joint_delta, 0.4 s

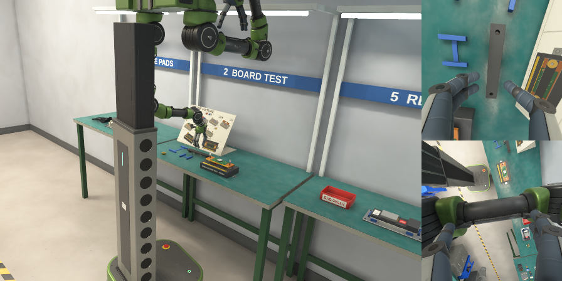R joints -2 77 129 -1 113 1, 266 -212 1620, 0 0 -100, 100 0 0, 126, tips 0 -75 146, 12 74 147, -12 74 147. L joints 0 -9 90 -13 -44 -159, 464 239 878, 0 0 -100, 97 26 -1, 42, tips 0 30 145, 12 -29 147, -12 -29 146. Torso joints 823. Base. Camera -719 -1320 1572, 60 73 -32, 79 -61 6

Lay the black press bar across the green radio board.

R500500500500499500500 L526509468511529475500t500500500i500500500m500500500 B500500500
